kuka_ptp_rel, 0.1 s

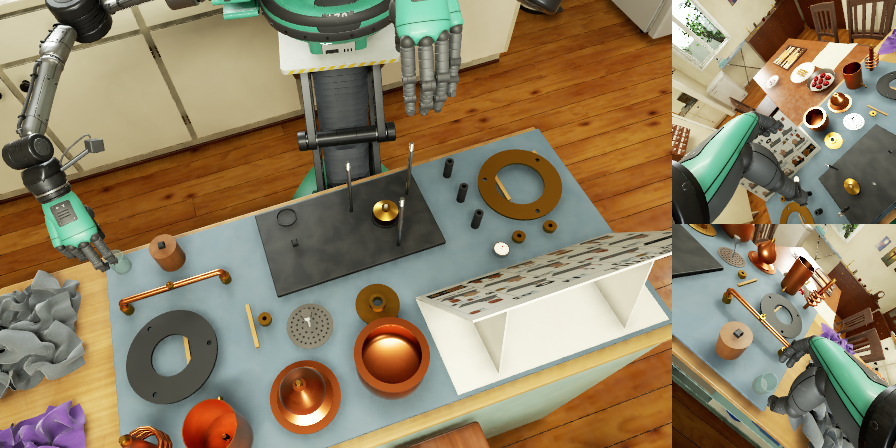R joints 54 85 -57 82 108 -51 -36, 490 -507 99, 0 0 -100, 92 40 0, 54, tips 15 13 125, 24 81 125, 6 81 125, -10 40 66, -22 39 60. L joints 109 24 -57 87 68 -112 53, 494 69 460, 0 0 -100, -100 0 0, 96, tips 15 12 123, 21 -106 124, 4 -106 125, -13 -107 122, -28 -104 102. Torso joints 310. Base. Camera 997 -41 929, -52 -1 -85, 9 99 -7

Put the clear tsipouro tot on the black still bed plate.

R: PTP_REL {A1 -0.67, A2 0.00, A3 -0.29, A4 0.14, A5 0.26, A6 0.94, A7 -0.26}
R: GRIP(53.6)
